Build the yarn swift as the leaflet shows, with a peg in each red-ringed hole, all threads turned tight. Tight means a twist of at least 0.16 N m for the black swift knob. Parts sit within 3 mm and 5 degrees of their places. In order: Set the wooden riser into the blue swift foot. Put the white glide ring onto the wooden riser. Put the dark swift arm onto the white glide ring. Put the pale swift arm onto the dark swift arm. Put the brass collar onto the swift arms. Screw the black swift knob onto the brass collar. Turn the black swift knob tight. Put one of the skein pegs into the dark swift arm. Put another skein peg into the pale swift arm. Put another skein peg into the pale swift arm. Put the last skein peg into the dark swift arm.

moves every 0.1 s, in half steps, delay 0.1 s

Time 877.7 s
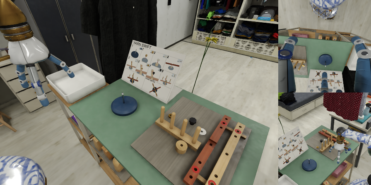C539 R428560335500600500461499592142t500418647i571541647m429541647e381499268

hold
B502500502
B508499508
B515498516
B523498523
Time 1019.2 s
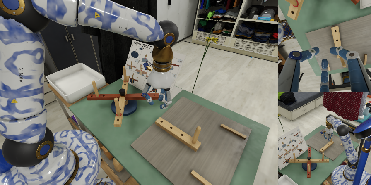C539 R521592346497600500600503503033t500476647i521512646m479512647e443507328

R618524458
R614530460500500494500
R605536463
R584540470
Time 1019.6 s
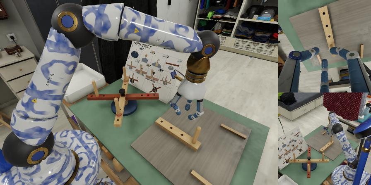C539 R548598336499600500600501503033t500476647i521512646m479512647e469522335

R560542478
R534534488500498497500
R514524497
R504514501
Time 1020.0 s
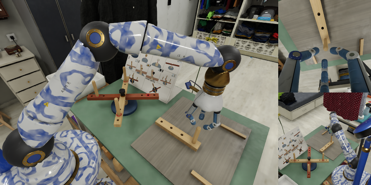C539 R557605332499600500600501504033t500476647i521512646m479512647e477528334

hold
hold
hold
R500508500
R501520499
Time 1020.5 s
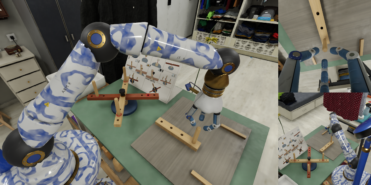C539 R557606333500600500600500504033t500476647i521512646m479512647e478528334

R501538499
R501552499e507518513
R500554500e507518515
R501548501e507516510
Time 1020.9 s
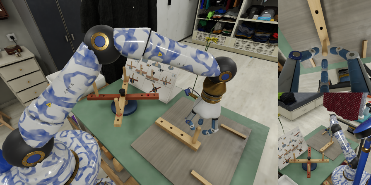C539 R558615332500600500600500503033t500476647i521512646m479512647e480532336

R500534500501500499500e506510506
R500520500
hold
R500502500
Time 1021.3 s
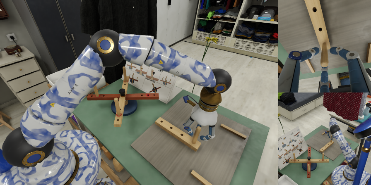C539 R558622333500600500600500503033t500476647i521512646m479512647e481533337

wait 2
Rt500503500i498499500m503498500
Rt500505500i496498500m505497500
Rt500505500
Rt500505500i496498500m505497500
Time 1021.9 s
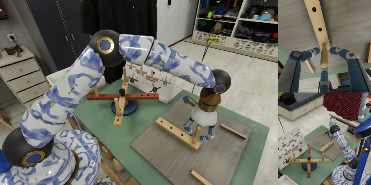C539 R558622333500600500600500503027t500479647i519511646m482510647e481533337

Rt500505500i496498500m505497500
Rt500505500i496498500m505497500
Rt500505500i496498500m505497500
Rt500505500i496497500m505497500
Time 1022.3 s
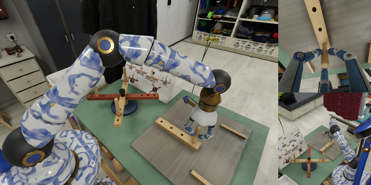C539 R558622333500600500600500503017t500484647i516509647m486508647e481533337

Rt500503499i497498499m504498498
Rt500506496i492495495m509495494
Rt500509494i487493492m513493491
hold
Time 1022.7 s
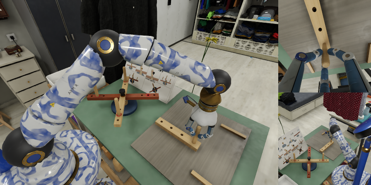C539 R558622333500600500600500503013t500486647i514508647m488507647e481533337

Rm512493493
hold
hold
R500484500
R499468501
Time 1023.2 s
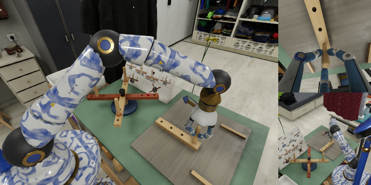C539 R558622333500600500600500503013t500486646i514508646m489506646e481533337

R492456509
R485450522500496500500
R464452549500490500500
R445454575499484501500
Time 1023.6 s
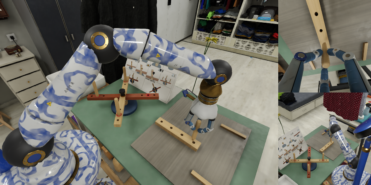C539 R555612336501600500600499506013t500486646i514508646m489506646e475528337

R431458595499482501500
R427462602500482500500
R424464605500484500500e435478524
R423468606499484501500e440486525
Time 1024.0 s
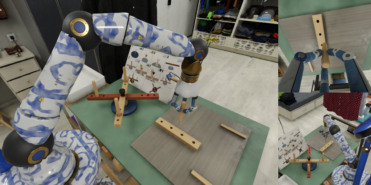C539 R540603357501600500598499519013t500486646i514508646m489506646e460521342

R423472606500484503500e448490522
R423474606501484501500
R426478603501482501500
R430482599500482500500
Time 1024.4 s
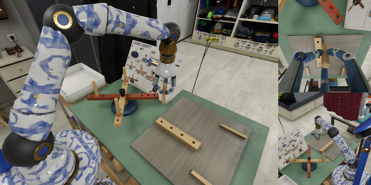C539 R526598377501600500596499529013t500486646i514508646m489506646e452519346

R439488583499484501500
R450496566500486503500
R468504544501490501500
R482508524501494501500
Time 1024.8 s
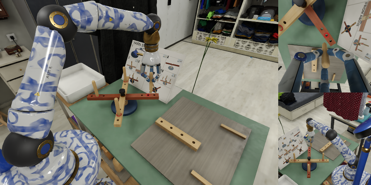C539 R512595395500600499591500540013t500486646i514508646m489506646e446520350

R492504511
hold
hold
hold
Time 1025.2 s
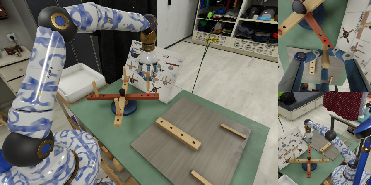C539 R510596399500600500590500543013t500486646i514508646m489506646e445521351

hold
R501514499503500500500
R500528497506500500500
R500532497506500500500
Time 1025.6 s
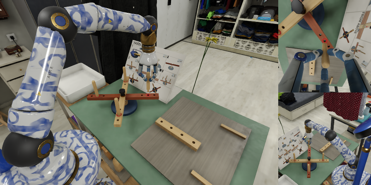C539 R510599398500600502590500543013t500486646i514508646m489506646e446521350

R499532499506500500500
R500530500e497506509
R500526500
R500522500
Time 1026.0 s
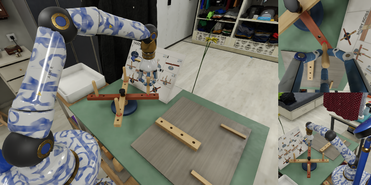C539 R510606399500600504590499543013t500486646i514508646m489506646e445522352

R501518499
R501510499
hold
hold
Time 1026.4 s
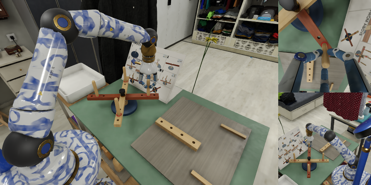C539 R510608398500600504590499543013t500486646i514508646m489506646e446522352

Rt500506497i490495495m509495495
Rt500502499i497498498m503498498
Rt500499500i501500500m499500500
Rt500499500i501501500m499501500
Rt500498500i501501500m499501500
Rt500498500i502501500m498501500
Rt500494500i505503500m494504500
Rt500493500i506504500m493504500
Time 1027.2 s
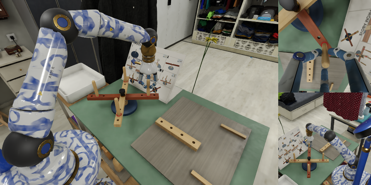C539 R510608398500600504590499543021t500482646i517510646m485508647e446522352

Rt500494500i504502500m494504500
Ri502501500
hold
hold
R500488500t500497500i502502500m497502500
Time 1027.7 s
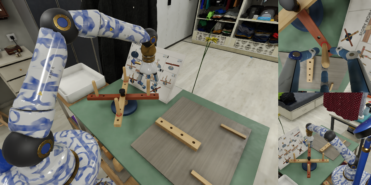C539 R510608398500600504590499543032t500476646i521512646m479512647e446522352

R500472500t500491500i507504500m492504500
R500454500t500487500i511507500m488507500
R499442499t500489500
R497446497
